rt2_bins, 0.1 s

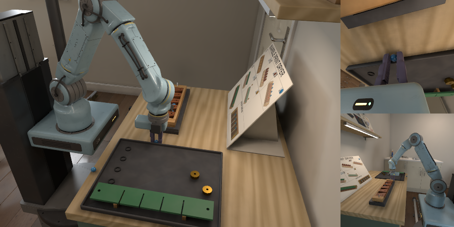R 484 -168 16, 0 1 -100, 100 1 0, 15. Base. Camera 655 -872 575, -16 84 -53, 98 20 2

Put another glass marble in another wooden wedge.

0 128 128 130 128 128 128 209 128 128 128
